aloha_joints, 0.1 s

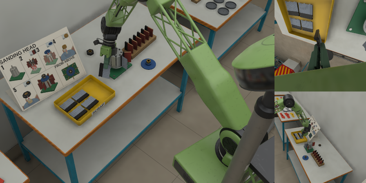R joints -5 55 96 27 46 126, 856 144 154, -24 30 -92, 56 -73 -39, 5. Torso joints 816. Base. Camera -320 775 1506, 53 -38 -76, -56 -83 3
[-0.082, 0.958, 1.673, 0.467, 0.796, 2.194, 0.04, 0.816, 0.000, 0.000, 0.000]

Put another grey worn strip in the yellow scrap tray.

[-0.090, 0.998, 1.754, 0.759, 0.697, 2.164, 0.00, 0.816, 0.000, 0.000, 0.000]
